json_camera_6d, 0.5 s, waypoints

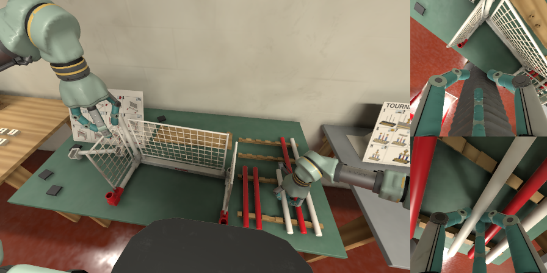R 333 254 699, 0 69 72, 99 11 -10, 12, tips 0 -23 147, 7 7 142, -6 8 143. L -271 -26 462, 0 70 72, 48 -63 61, 38, tips 0 27 146, 24 -13 146, -24 -14 147. Base. Head 8 46. Camera 715, 0 -69 -72
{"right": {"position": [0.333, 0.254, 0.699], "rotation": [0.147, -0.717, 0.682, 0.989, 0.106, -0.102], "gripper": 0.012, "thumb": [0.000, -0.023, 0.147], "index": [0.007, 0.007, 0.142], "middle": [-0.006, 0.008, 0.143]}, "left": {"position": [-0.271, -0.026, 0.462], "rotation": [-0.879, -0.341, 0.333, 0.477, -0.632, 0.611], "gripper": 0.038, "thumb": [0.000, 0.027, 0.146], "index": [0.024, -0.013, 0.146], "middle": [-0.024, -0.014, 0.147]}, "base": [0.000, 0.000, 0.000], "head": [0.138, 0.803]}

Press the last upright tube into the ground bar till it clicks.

{"right": {"position": [0.302, 0.177, 0.626], "rotation": [0.442, -0.433, 0.786, 0.861, 0.450, -0.236], "gripper": 0.000, "thumb": [0.000, 0.002, 0.135], "index": [0.001, -0.009, 0.135], "middle": [0.000, -0.012, 0.134]}, "left": {"position": [-0.145, -0.045, 0.438], "rotation": [-0.515, -0.542, 0.664, 0.832, -0.502, 0.237], "gripper": 0.040, "thumb": [0.000, 0.028, 0.146], "index": [0.025, -0.014, 0.146], "middle": [-0.025, -0.014, 0.147]}, "base": [0.000, 0.000, 0.000], "head": [0.127, 0.803]}
